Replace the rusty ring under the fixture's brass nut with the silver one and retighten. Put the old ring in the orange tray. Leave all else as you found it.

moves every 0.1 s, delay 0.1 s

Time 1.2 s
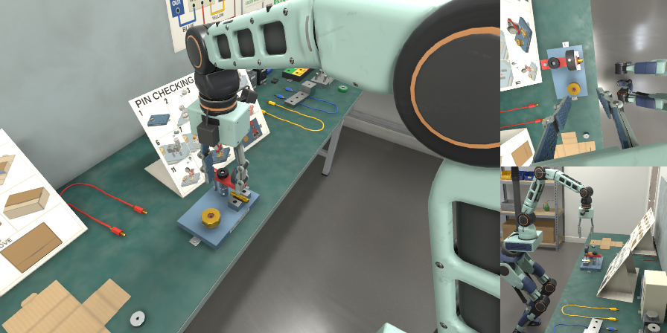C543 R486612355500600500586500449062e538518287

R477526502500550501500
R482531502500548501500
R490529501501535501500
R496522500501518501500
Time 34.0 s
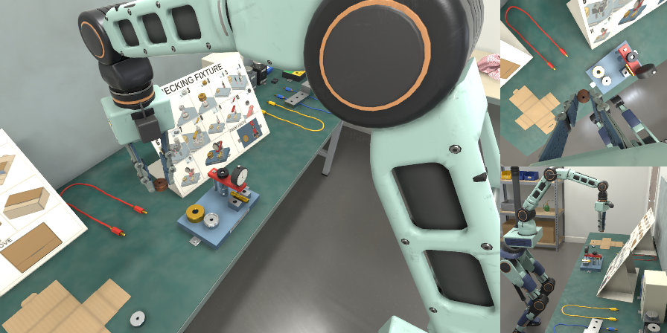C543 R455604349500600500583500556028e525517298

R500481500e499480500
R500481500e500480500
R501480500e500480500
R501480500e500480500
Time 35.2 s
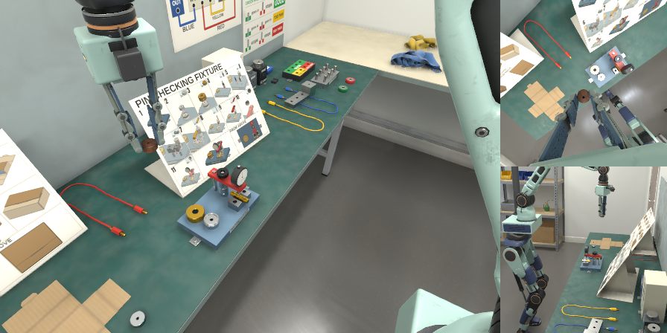C543 R455577349500600500583500556028e525491297

R500490500e499484501
R500495500e499491501
hold
hold
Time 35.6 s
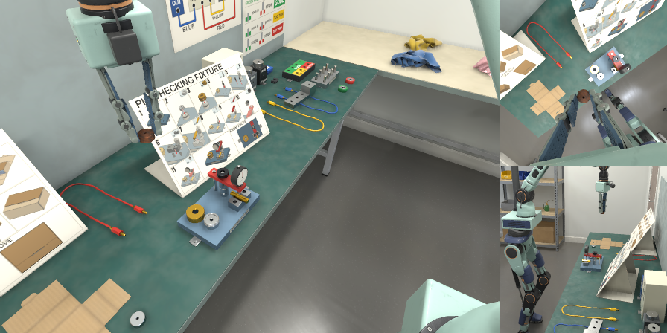C543 R455573349500600500583500556028e525484298

hold
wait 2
B501498500
B502496500
B504492500
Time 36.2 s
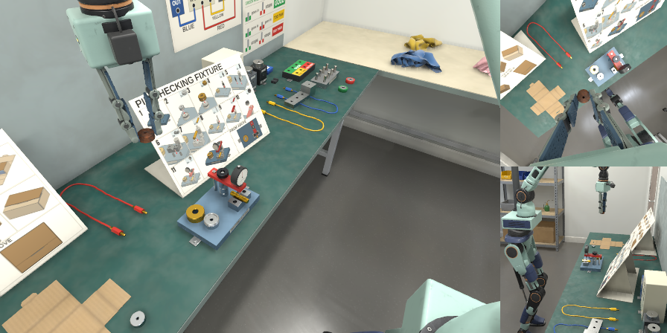C543 R455572349500600500583500556028e525485298

B506489500
B507485500
B508483500
B510480500
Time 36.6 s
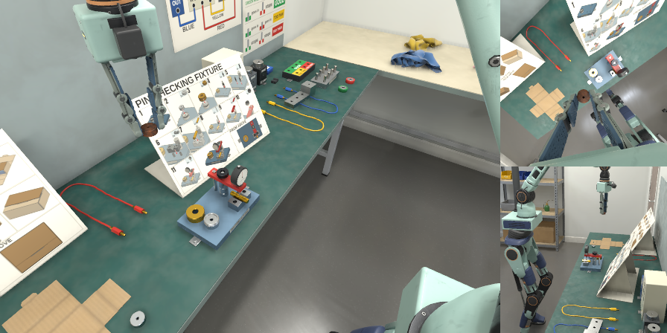C543 R455573354500600500583500556028e525485303

R500500500 B512477500
B513474500
B514472500
B515470500
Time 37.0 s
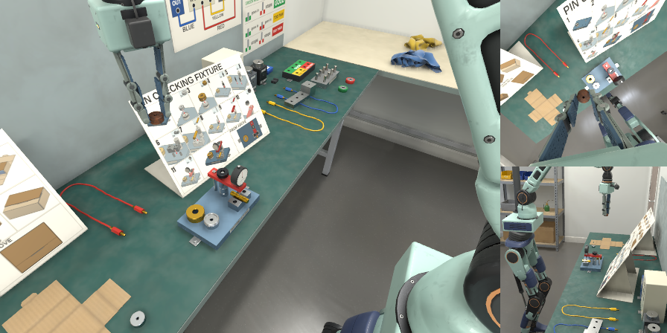C543 R456573365500600500583500556028e526484314

B516468500
B517466500
B517465500
B518464500
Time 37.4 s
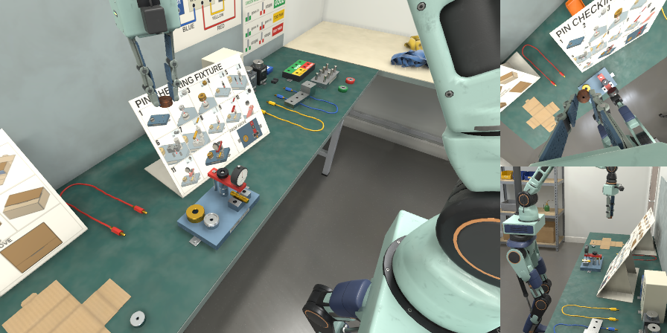C543 R457573380500600500583500556028e527484329

B519463500
B519461500
B519461500
B520460500
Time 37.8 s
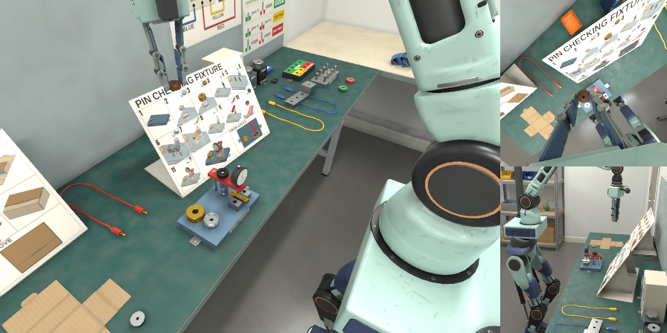C543 R458573398500600500583500556028e528484347

B520460499
B520461499
B519462500
B519463500
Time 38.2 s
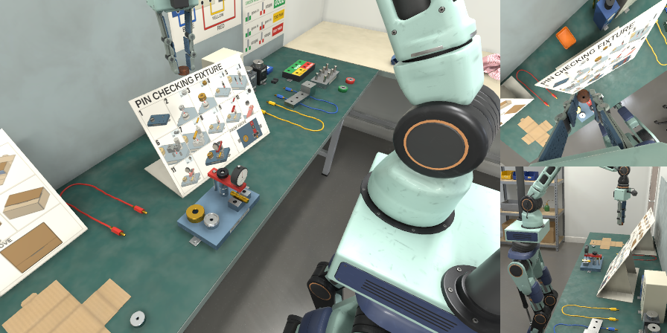C543 R460573418500600500583500555028e529484367

B518464500
B518464500
B516466500
B516468500
